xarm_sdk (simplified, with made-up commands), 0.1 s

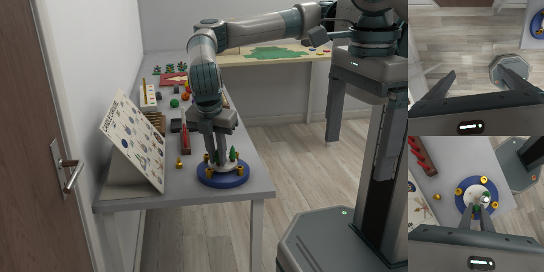R 556 62 69, -15 -19 -97, -74 67 -1, 20. L 414 441 260, 0 0 -100, 0 -100 0, 128. Base. Camera 766 892 541, -18 -89 -42, -97 22 -4
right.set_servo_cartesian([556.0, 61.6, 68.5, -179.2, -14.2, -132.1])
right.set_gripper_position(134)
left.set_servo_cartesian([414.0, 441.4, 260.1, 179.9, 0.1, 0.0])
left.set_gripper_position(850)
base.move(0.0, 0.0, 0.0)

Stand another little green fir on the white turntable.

right.set_servo_cartesian([555.9, 61.9, 61.8, -179.4, -16.2, -132.0])
right.set_gripper_position(0)
left.set_servo_cartesian([414.0, 441.3, 260.1, 180.0, 0.1, 0.0])
base.move(0.2, 0.1, 0.0)
